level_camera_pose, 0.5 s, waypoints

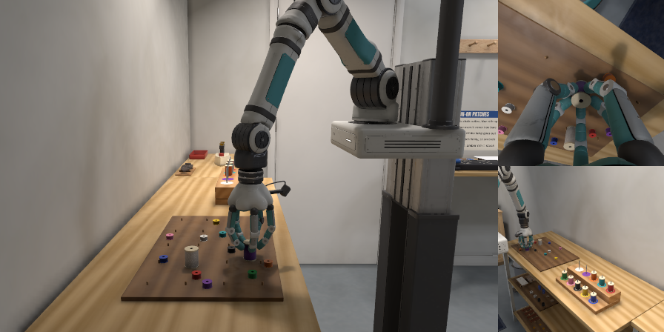R 5 344 869, 0 100 0, -44 0 -90, 29, tips 0 -21 147, 20 -7 148, 13 18 148, -14 19 147, -21 -7 147. Base. Camera 396, 0 18 98, 100 -1 0
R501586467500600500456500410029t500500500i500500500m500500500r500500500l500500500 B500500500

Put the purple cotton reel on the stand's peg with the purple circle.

R499578480500600500456500410012t500509496i485505493m492489493r508489493l513504494
